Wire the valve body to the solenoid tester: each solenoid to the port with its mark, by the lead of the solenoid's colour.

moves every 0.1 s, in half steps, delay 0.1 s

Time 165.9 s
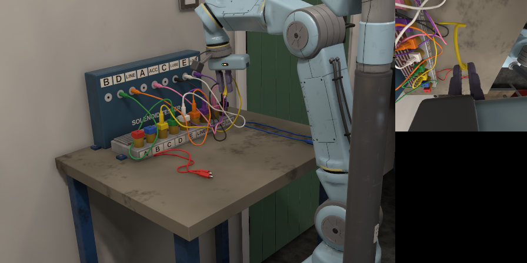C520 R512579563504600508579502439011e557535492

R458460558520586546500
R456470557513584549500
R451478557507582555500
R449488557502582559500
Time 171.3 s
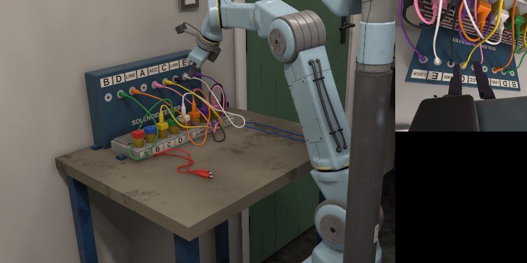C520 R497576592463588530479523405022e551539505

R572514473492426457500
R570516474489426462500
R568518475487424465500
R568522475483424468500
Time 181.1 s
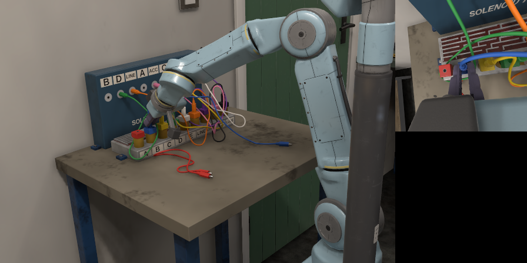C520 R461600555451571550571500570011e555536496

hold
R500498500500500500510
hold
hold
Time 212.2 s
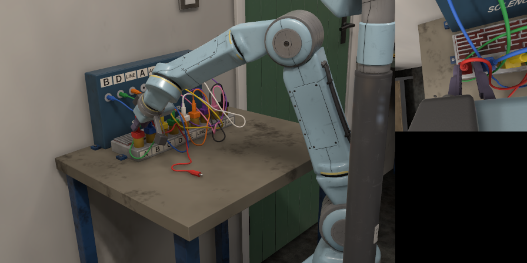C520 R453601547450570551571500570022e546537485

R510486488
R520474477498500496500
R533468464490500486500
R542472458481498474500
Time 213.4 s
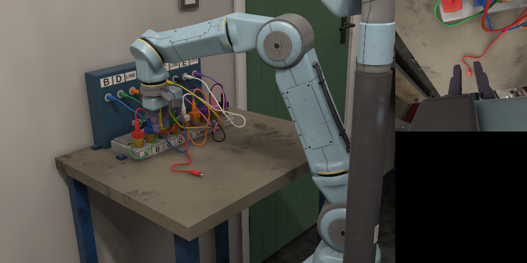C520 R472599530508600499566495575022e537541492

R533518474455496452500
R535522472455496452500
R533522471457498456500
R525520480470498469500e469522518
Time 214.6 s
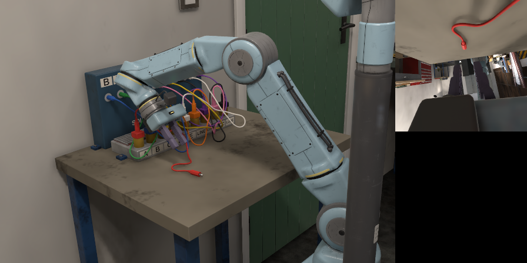C520 R482605521550577460563500578022e525549501

hold
R502504497500500500497
R507510493
R520528484
R530546476
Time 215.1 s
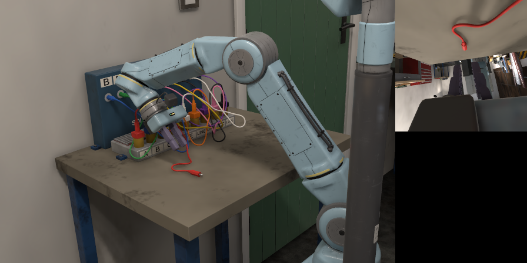C520 R483607520550577460563500578019e526548500

R533552474
R531550477
R521542485
R513530492
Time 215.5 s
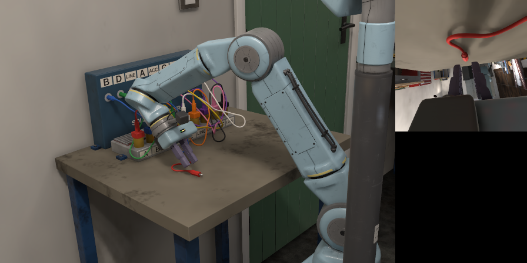C520 R490618514550577460563500578019e528546497

R506518499
hold
R500502500
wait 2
R500502500500502500491
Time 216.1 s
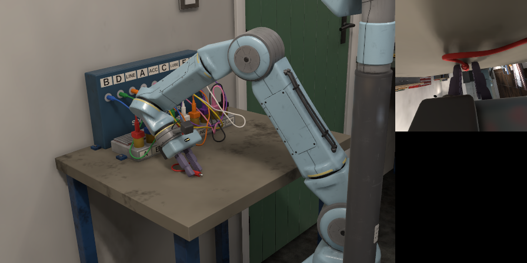C520 R491621514550577460563500578019e528546497

R500502500500502500491
R500502500500500500483
hold
hold
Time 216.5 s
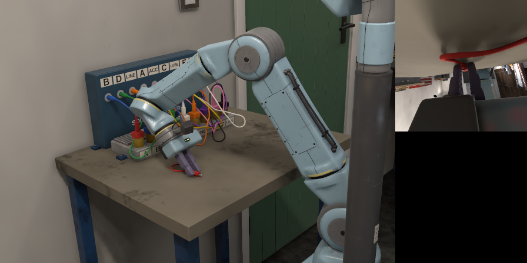C520 R491621514550577460563500578011e528546497

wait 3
R500500500
R500496500
R499480502500502500500
R500462504504506500500
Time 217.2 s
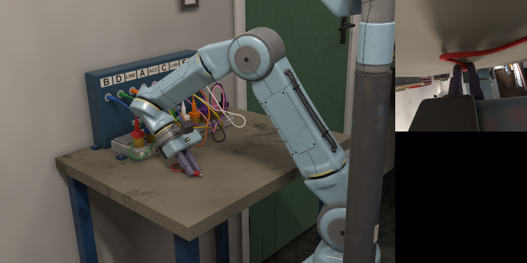C520 R491620514550577460563500577011e529545497

R502446516516520501500
R503434525529538500500
R504428538542558501500
R505428551552574500500
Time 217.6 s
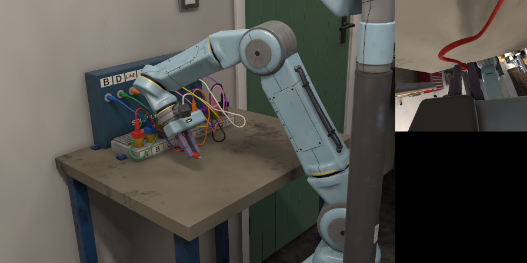C520 R492606519539585464582486556011e537541493

R505430558558584502500
R501432560556586503500
R498432565549588508500
R493434569543592514500
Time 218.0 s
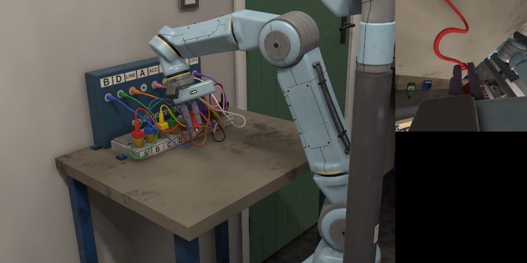C520 R492591533519597483597479487011e545537489

R490438570536594521500
R485440574533596526500
R483444575529596528500
R478448574525596531500
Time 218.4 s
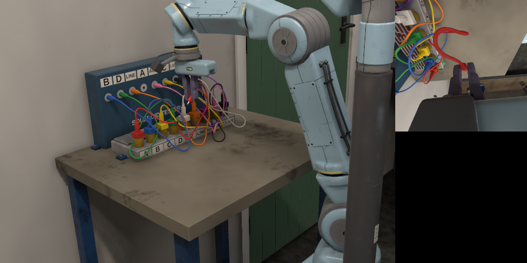C520 R490578548496600503566505425011e549536488

R473460571518594538500
R467472566512588544500
R461482563507584545500
R459488564503584550500
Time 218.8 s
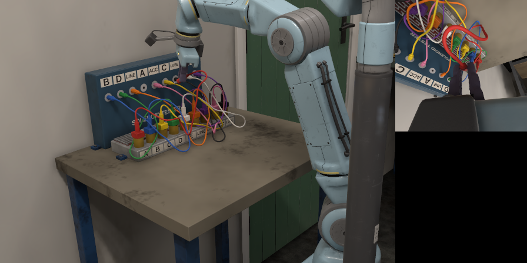C520 R484570563475594524500524403011e548536489

R453502562500582552500
R445518562495578556500
R441538557493564551500
R446552553494550542500
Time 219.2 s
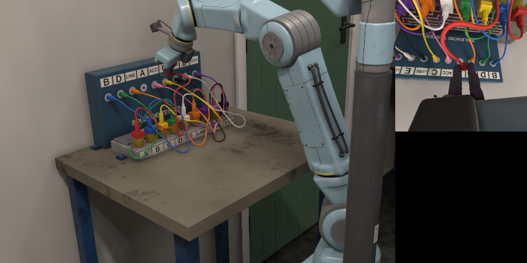C520 R473573577459581541440510420011e542538491

R456556543497532527500
R463554535499516513500
R474540526500504504500
R484524518
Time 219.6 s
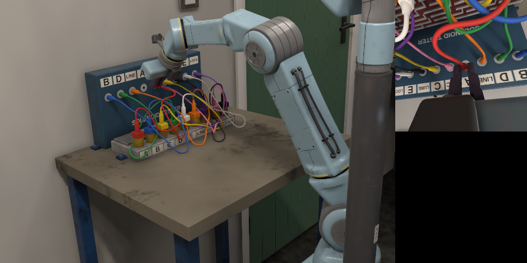C520 R465583585455576546428500430011e535542494

R492508509
R495502504
hold
hold
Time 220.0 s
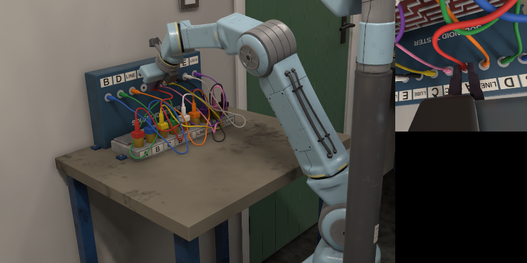C520 R464584586455576546429500430011e533543495

hold
R495504504
R489504510
R487504513
R488502511
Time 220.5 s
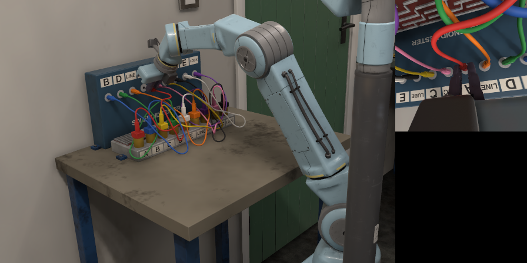C520 R462585588455576546429500430011e531544497

R489500510
R490500508
R491498511
R488500511
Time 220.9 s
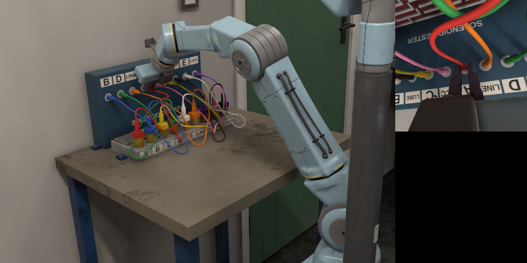C520 R460585590455577546429500430011e529546499

R485500512
R484500514
R483502515
hold
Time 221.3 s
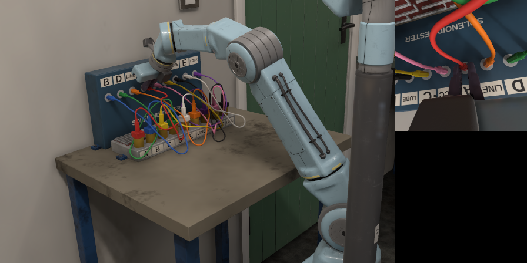C520 R459585591456577545429500430011e527548501

R491500506
R495500504
R497500501
R499500497
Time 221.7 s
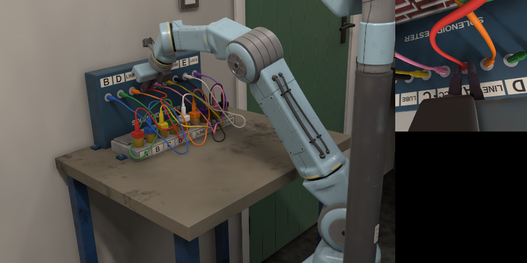C520 R459585591455577546429500430011e528547500

hold
R501500498
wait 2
R501500498500500500510
hold
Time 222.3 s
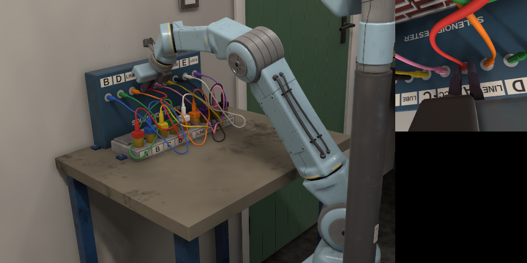C520 R459585591455576546429500430011e528547500

hold
R499500497
hold
R501498498
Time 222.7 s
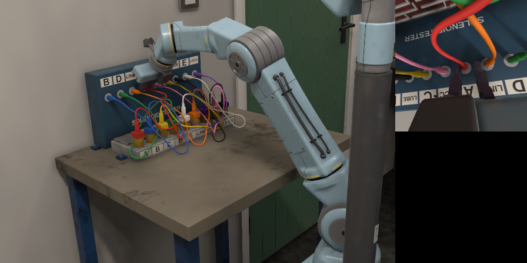C520 R459585591455576547429501430021e528547500

R506490494
R515478488
R526462479
R534446470501500503500
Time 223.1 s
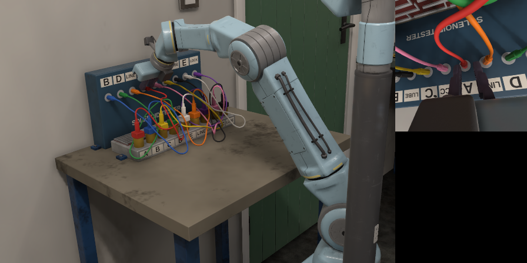C520 R461582589455576546429500430021e531544497

R541430462502500504500
R542424461506500506500
R543420459507500507500
R542422461507500507500
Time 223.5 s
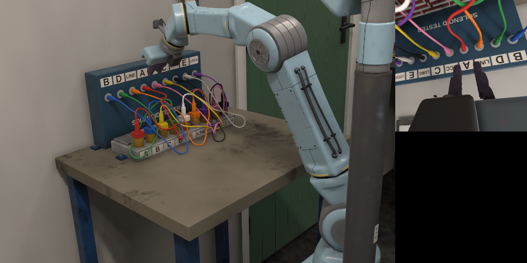C520 R470566581452573549429500430021e543538489

R536432463506500506500
R527448472507500504500
R516466482505500503500
R508482491
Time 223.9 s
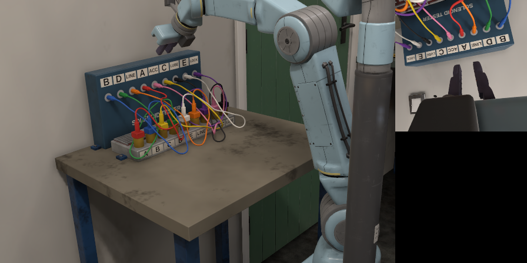C520 R477553574449568552429500430021e554534485

R503494499
hold
R500500500
hold
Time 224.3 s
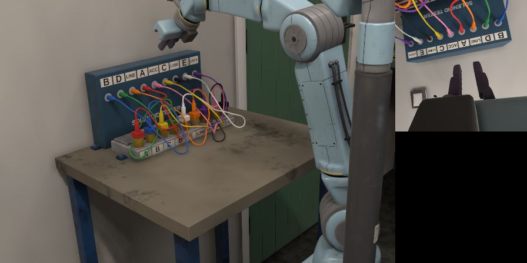C520 R478552573449568552429500430021e554534484

hold
hold
hold
hold
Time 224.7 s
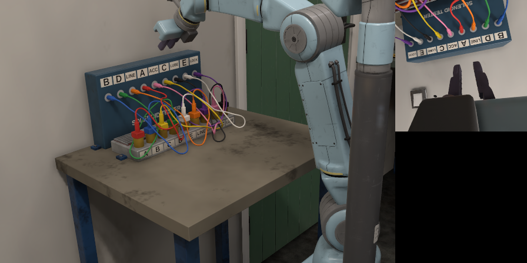C520 R477552573449568552429500430021e554534484

hold
hold
hold
hold
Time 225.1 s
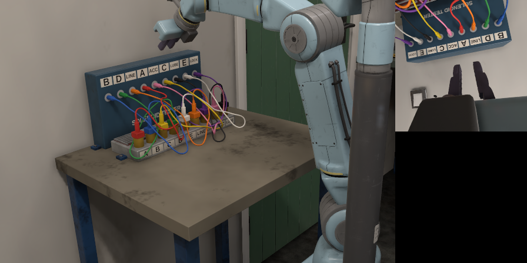C520 R477552573449568552429500430021e554534484

done
